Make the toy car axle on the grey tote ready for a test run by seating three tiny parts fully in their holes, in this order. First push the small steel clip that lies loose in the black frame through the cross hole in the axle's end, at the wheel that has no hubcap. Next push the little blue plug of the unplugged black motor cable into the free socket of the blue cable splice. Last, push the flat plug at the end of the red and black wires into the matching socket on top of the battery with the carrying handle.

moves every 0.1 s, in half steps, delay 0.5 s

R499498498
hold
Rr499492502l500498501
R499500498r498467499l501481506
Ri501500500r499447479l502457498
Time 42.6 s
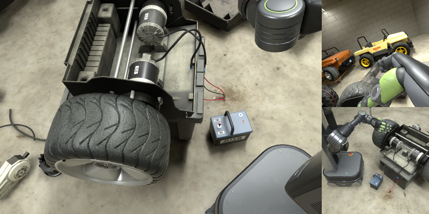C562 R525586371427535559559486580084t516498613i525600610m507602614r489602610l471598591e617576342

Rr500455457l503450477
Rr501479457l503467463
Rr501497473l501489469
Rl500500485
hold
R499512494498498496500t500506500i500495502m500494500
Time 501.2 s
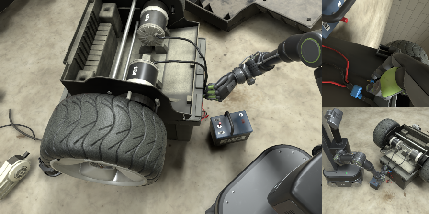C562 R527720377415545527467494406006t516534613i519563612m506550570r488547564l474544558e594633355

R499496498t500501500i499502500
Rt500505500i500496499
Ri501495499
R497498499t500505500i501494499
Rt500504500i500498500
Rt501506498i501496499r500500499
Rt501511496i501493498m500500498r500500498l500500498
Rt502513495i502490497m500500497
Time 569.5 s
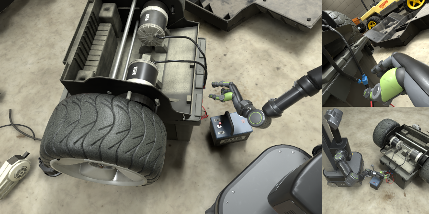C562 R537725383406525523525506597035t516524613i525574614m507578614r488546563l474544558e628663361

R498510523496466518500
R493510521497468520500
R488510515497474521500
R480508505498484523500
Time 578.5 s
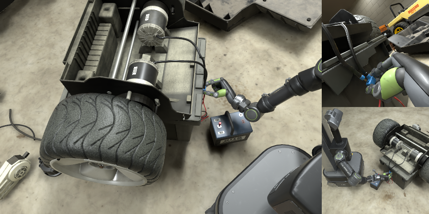C562 R529727388402516508504481598014t515529613i526560612m507558614r488547555l475545551e621669362

hold
hold
R499496498
Rt505524491m499490496r500501499l500501500
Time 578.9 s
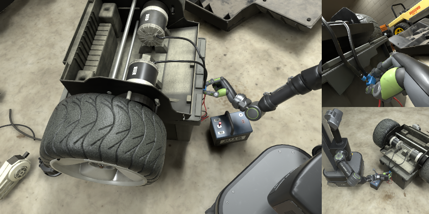C562 R529726388403521508504480598014t515529613i526560612m507558614r488547555l475545551e622667362

R500496500
hold
hold
hold
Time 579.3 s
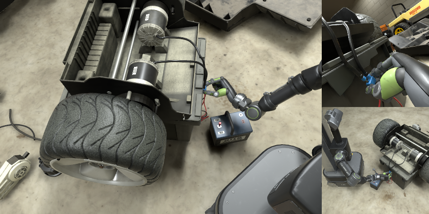C562 R529726388403521508504480598014t515529613i526560612m507558614r488547555l475545551e623667362

hold
hold
hold
R499498498
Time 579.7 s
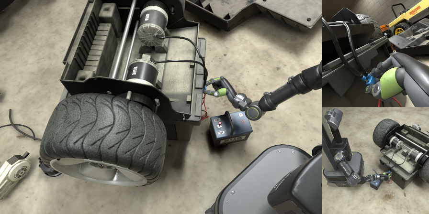C562 R529725388403521508504480598014t516530613i526560612m507558615r488548555l474546551e623667362

hold
hold
hold
R498498501
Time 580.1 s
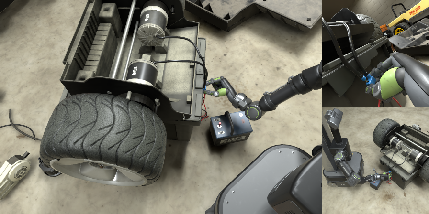C562 R529725388403521508504480598014t516530613i526560612m507558615r488548555l474546551e623667362

hold
R496498502
hold
hold
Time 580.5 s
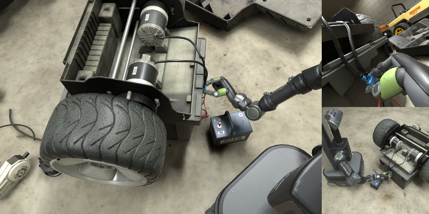C562 R529725388403521508504480598014t516530613i526560612m507558615r488548555l474546551e623667362

hold
hold
hold
hold
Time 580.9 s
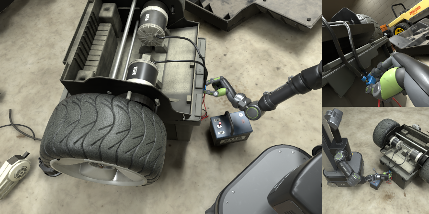C562 R529725388403521508504480598014t516530613i526560612m507558615r488548555l474546551e622667362

R499498498
hold
R499498498
R499498498
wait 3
R499496498502500499500
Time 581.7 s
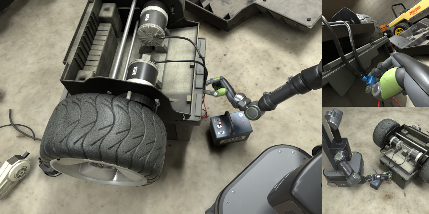C562 R529725388403521508504480598014t516530613i526560612m507558615r488548555l474546551e622667362

R499494498503500496500e510502497
Re510502497
R499492498503500496500t504525491i497486495m499488494
R499490498t504528489i497485495m499487494
R499490498504500498500t505531487i497484494m498486493
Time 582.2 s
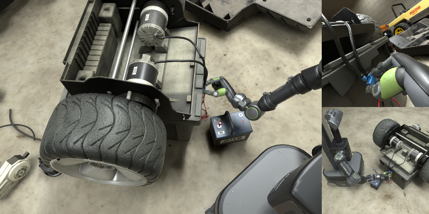C562 R529725388403521508504480598014t516530613i526560612m507558615r488548555l474546551e622667362

R499490498t506532486i497484494
hold
hold
hold
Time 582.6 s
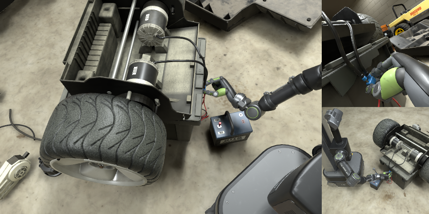C562 R529725388403524508503479598014t516529613i526560612m507558615r488548555l474546551e624667362

hold
hold
R497492499
R497494499
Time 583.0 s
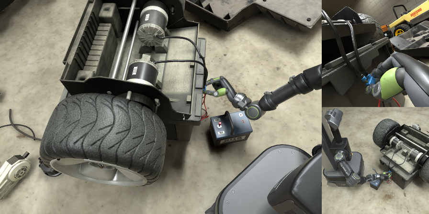C562 R529725388403525509503478597013t515529613i523560612m509557614r488548555l474546551e624667361

hold
hold
hold
hold
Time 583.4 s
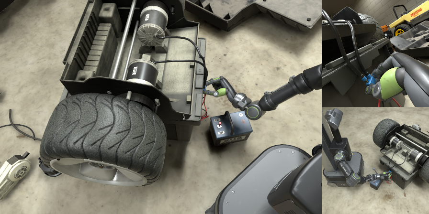C562 R529725388403524509503478597013t515529613i523559612m508557614r488548555l474546551e624667361

Rt506533485m497486492
hold
hold
hold
hold
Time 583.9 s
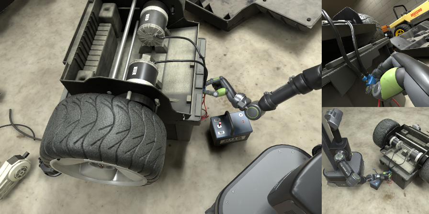C562 R529725388403524509503478597013t515529613i523559612m508557614r488548555l474546551e624667362

R502500499498504501500
R502504499498508501500
R504506498498512501500t505533485m500487493
R504510498496512502500
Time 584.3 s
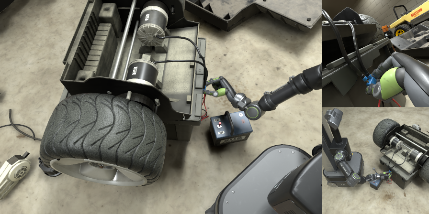C562 R529725388403524508503477597013t515529613i522560612m505557614r488548555l474546551e624667362

R504510498496512502500t503526490i502488496m500491495
R504508498496512502500t503524492i502489497m500491496
Rt503524491
R502502499i498490497m499489495
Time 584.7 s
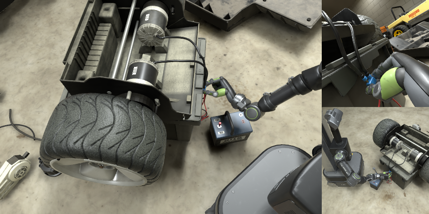C562 R529725388403523513508478597013t515529613i522560612m506557614r488548555l474546551e623668362

hold
hold
hold
hold
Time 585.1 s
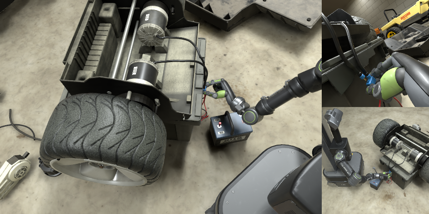C562 R530727388404522519515481597013t514529613i526559612m508558615r488548555l474546551e621669362

R498500496
R498500492498500501500
R499500489496500502500
R499498489496500500500
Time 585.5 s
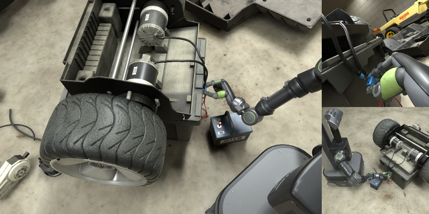C562 R530727388404522519515481597013t514529613i525560612m506558615r488548555l474546551e621669362

R499498489t505524492m499488494
R499498489497500499500
R499500489496500502500
R499500489496500502500
Rt505526490i499489496
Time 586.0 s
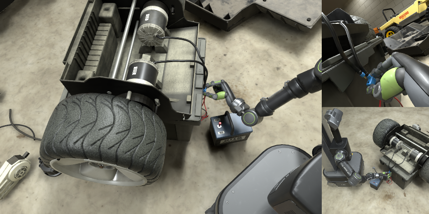C562 R529727386404522519515483597013t514529613i525560612m506558615r488548555l474546551e621670362

Rt504525491i499490497m500490495
hold
Rt504524491
hold
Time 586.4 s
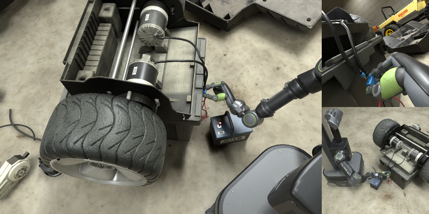C562 R529727384404522518515485598014t515529613i525560612m506558614r488548555l474546551e621670362

hold
R499500498499500498500
R499500494497500499500
R499498489497500499500
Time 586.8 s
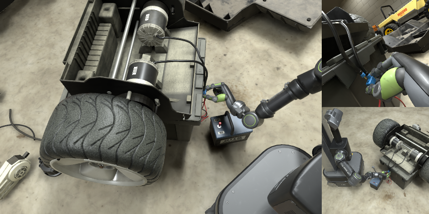C562 R529727384404522518515486598014t515529613i526560612m507558614r488548555l474546551e621670362

R499498489497500499500
R499498489496500500500t505527489i497488496m498487493
R499500489496500500500t505530488i497487496m498486493
R499500489496500500500t505533486i497485495m497484492
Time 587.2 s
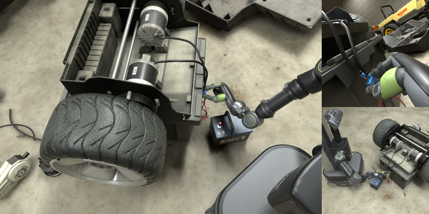C562 R529727384404522518515486598014t515529613i526560612m508558614r488548555l474546551e621670362

R498500487497500499500m498485492
R498500487496500497500t504526490i499488496m501490495
R499500489496500497500t504528489
R498498492497500499500t505531487i498487496m500488494
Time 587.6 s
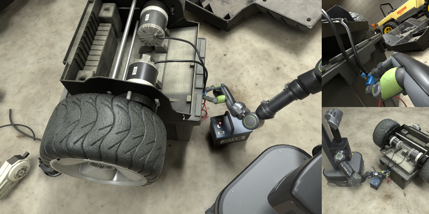C562 R529727381404523517515489598013t516529613i526560612m509558614r488548555l474546551e621669362

Rt505533485i497486495m499486493
hold
Ri496487495m496485492
hold
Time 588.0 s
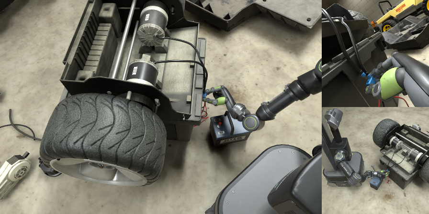C562 R529728379405524517515492598013t516529613i526559612m506557614r488548555l474546551e621669362

hold
Rt505525491i497488496m498488494
Rt504523492i498488496m499489494
hold
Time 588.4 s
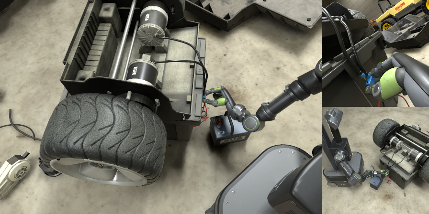C562 R529727379405525517515493599013t516529613i528559612m509558614r488548555l474546551e621669362

Rm502490495
hold
hold
hold
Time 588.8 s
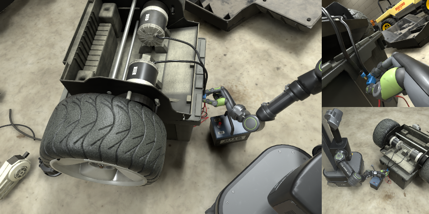C562 R529727378405525517515492599013t516530613i525561612m504558614r488548555l474546551e621669362

hold
hold
R500500496498500501500
R500498491496502500500
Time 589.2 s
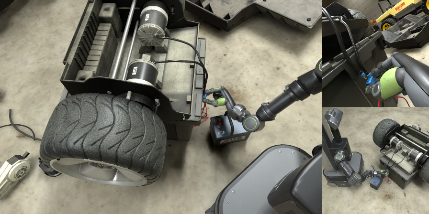C562 R529727379405525517515492599014t516529613i526560612m507558614r488548555l474546551e621669362

R500498487496502500500
R498498487496502500500t503526490m498489494
R498498487t503529488i497487495m497487493
R500498487496502500500t504531487i497485495m497486493
R500498487496502500500t504533485m496485492
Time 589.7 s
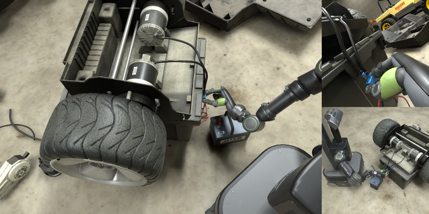C562 R529728378404524516515493599014t517529613i526560612m508558614r488548555l474546551e621669362

R500500487496502500500i497484494
R498500487496500500500
R498500487496502500500
R498498487496502500500
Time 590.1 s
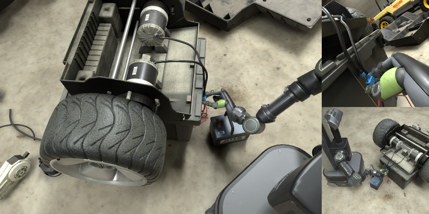C562 R528727375405525517517497599013t517530613i526561612m509558614r488548555l474546551e621669362

R499498485496502500500t504531486i499482494m499486493
R499498485496500500500
R500500487496500500500
R500500491
